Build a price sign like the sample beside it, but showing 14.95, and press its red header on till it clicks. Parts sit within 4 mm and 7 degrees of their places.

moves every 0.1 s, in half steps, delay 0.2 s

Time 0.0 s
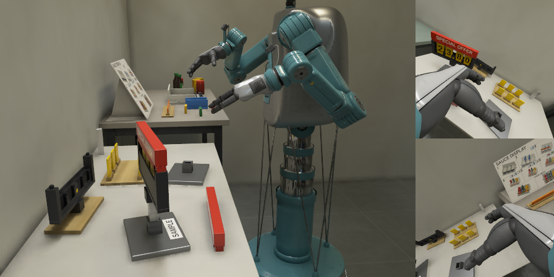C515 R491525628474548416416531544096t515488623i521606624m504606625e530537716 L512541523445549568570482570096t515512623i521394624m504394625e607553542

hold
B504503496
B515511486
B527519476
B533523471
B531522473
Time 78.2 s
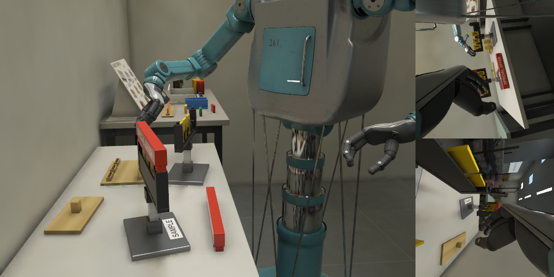C515 R446559529447571453557489419018t515531625i521563626m504563626e492521630 L583565448437558448572517432033t515477624i521429625m504429625e651473435

B484474500
B478465499
B473457499
B470452499
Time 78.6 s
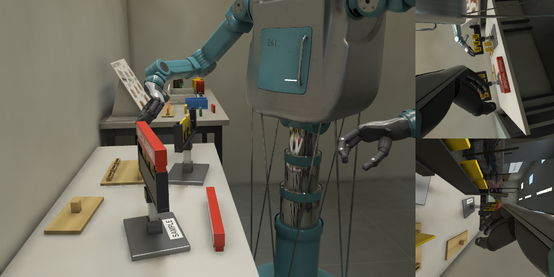C515 R446559538447571454557489418018t515531625i521563626m504563626e491521638 L582565457437558448572517432033t515477624i521429625m504429625e650473443

B468449500
B467448500
B468449499
B471453499
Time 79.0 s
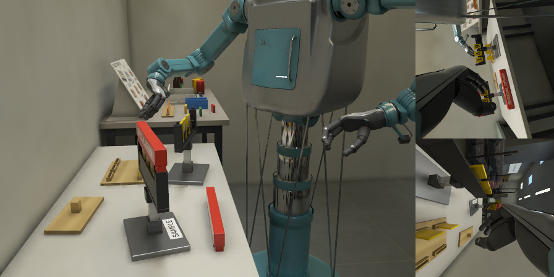C515 R444559561447571454557489418018t515531625i521563626m504563626e490521662 L580565479437558448571517432033t515477624i521429625m504429625e648473467

B475459499
B479466500
B485475500
B491486500
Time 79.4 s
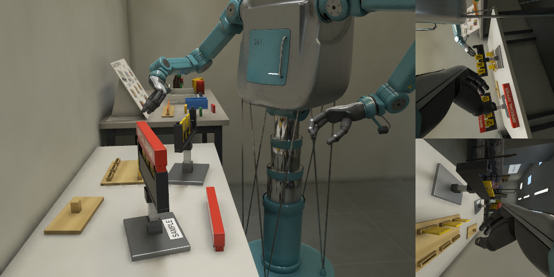C515 R441559589447571454557489418018t515531625i521563626m504563626e488521688 L578565507437558448571517432033t515477624i521429625m504429625e645473492

hold
hold
hold
hold
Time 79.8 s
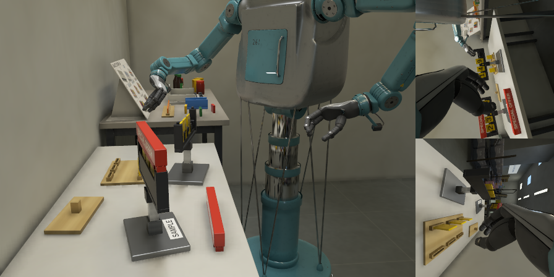C515 R441559595447571454557489418018t515531625i521563626m504563626e487521696 L577565513437558448571517432033t515477624i521429625m504429625e645473501

hold
hold
hold
R497494500502506488500
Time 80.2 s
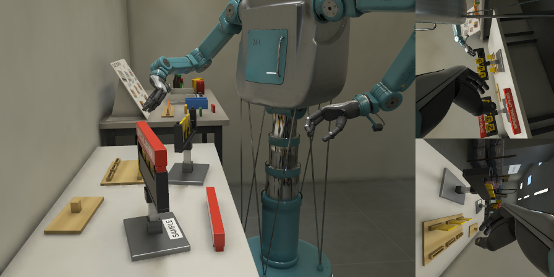C515 R441559595447571454557489418018t515531625i521563626m504563626e487521696 L577565513437558448571517432033t515477624i521429625m504429625e645473500

R493488499503512477500
R487490497509522464500
R485496493514532454500
R483502489520542450500
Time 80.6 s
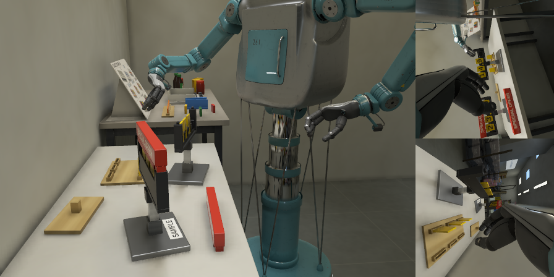C515 R440557595453578458550484415018t515531625i521563626m504563626e486520695 L577565513437558448571517432033t515477624i521429625m504429625e645473500

R484510485527548450500
R485514480534554458500
R487518474538558466500
R490522474539560477500
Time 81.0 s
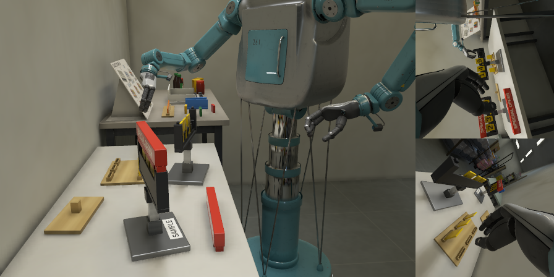C515 R437559593475595484515488402018t515531625i521563626m504563626e480521687 L577565513437558448571517432033t515477624i521429625m504429625e645473500

R493524474540562486500
R494524472538566497500
R495526471536568506500
R500528472531568515500
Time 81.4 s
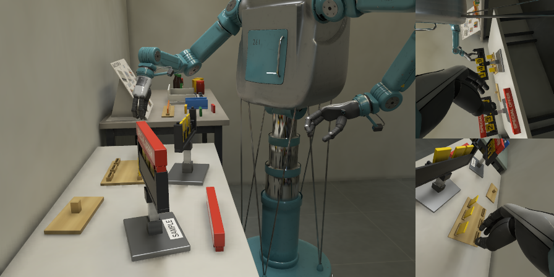C515 R436564589491598520472517406018t515531625i521563626m504563626e476522669 L577565513437558448571517432033t515477624i521429625m504429625e645473500

R501530473526568521500
R502530476521568528500
R502532478518566532500
R505532481511562534500
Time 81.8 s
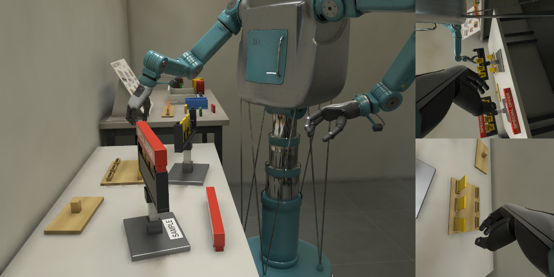C515 R436570584498590544428529437018t515531625i521563626m504563626e478524649 L577565513437558448571517432033t515477624i521429625m504429625e645473500

R507532485505556535500
R505532491502544530500
R504530495500532523500
R503526497499522517500
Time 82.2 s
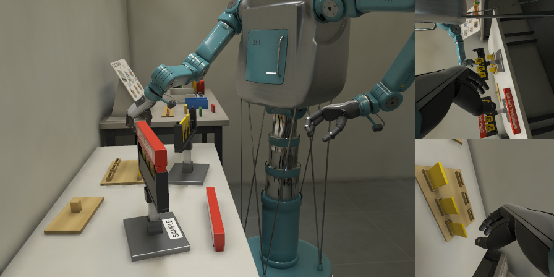C515 R437575581498586551405514473018t515531625i521563626m504563626e484525632 L577565513437558448571517432033t515477624i521429625m504429625e645473500

R503522497498512512500
R501516498498506506500
R500512500
R500506500
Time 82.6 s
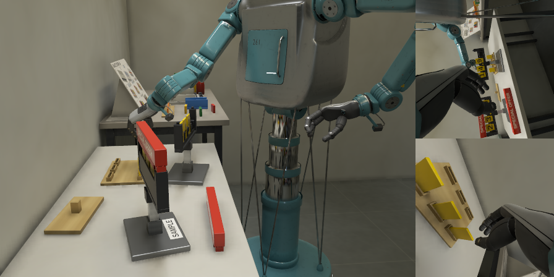C515 R437581580496586551400501491018t515531625i521563626m504563626e489524625 L577565513437558448571517432033t515477624i521429625m504429625e645473500

R500502500500500500500
hold
hold
hold
R500520500
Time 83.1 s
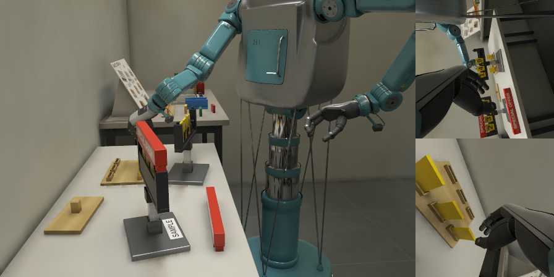C515 R437582580496586551400500492018t515531625i521563626m504563626e489524625 L577565513437558448571517432033t515477624i521429625m504429625e645473500

R501540498
R501544498
R501534498t501505500i500497500m500496500
R500520500500500500500t501507500i500494500m500494500
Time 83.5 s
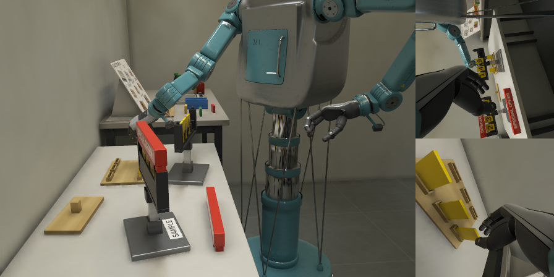C515 R437588580496586551400500492018t515531625i521563626m504563626e491524623 L577565513437558448571517432033t515477624i521429625m504429625e645473500

Rt500507500m500494500
Rt500506499i500494499m500493499
Rt500506499i500494499m500493499
Rt500501499i500495500m501498499
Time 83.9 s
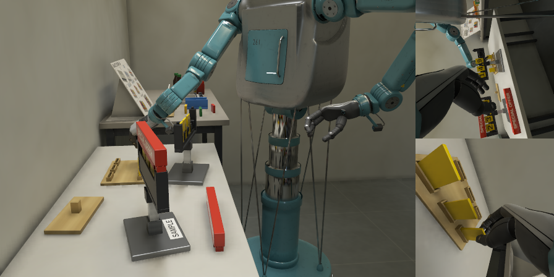C515 R437591580496586551400500492005t515537625i521558626m504558626e492523620 L577565513437558448571517432033t515477624i521429625m504429625e645473500

Rt500504499i500499500m501499499
Rt501510496i499497498m501498498
Rt501515495i499494497m500496498
Ri499493497m500495498
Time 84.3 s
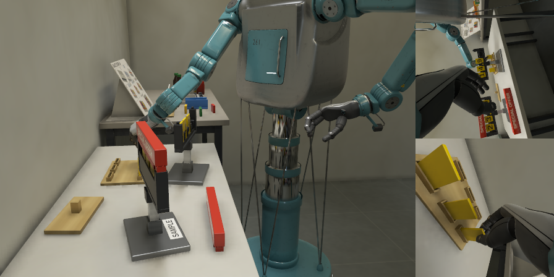C515 R437591580496586551400500491003t515537625i521555626m504555626e492523620 L577565513437558448571517432033t515477624i521429625m504429625e645473500

R500496500
R500480500
R497458500500498500500e481502523
R490440502504484498500e469504542
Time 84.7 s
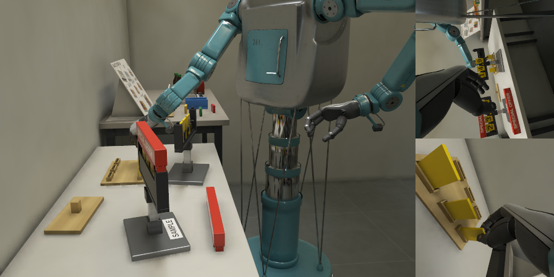C515 R437590580496586551400500492001t515539624i521556625m504556626e492523621 L577565513437558448571517432033t515477624i521429625m504429625e645473500

R481428508508466496500
R478428508512446492500
R478432505512432489500
R484442500509424486500
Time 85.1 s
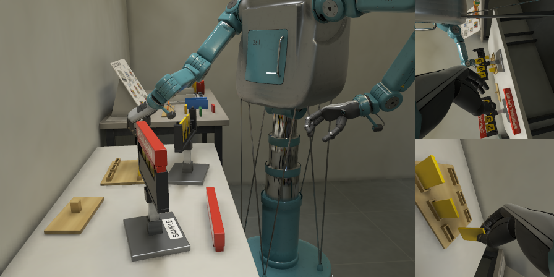C515 R434577581488584553403503474001t515539624i520556625m504555626e486525629 L577565513437558448571517432033t515477624i521429625m504429625e645473500

R494450495507422485500
R506458492505422484500
R517464488501424483500e467476563
R528468487499424482500e469472560
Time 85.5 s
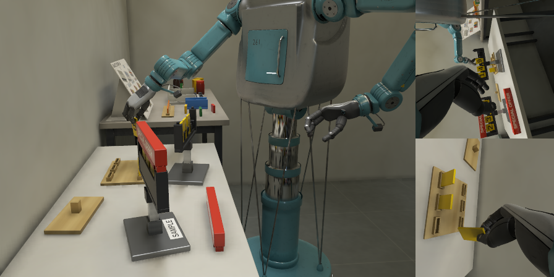C515 R431565580468583546432514428001t515539624i520556625m504555626e478523645 L577565513437558448571517432033t515477624i521429625m504429625e645473500

R537470486497422482500
R546470488494422482500
R553470489491424482500
R562470491490424484500
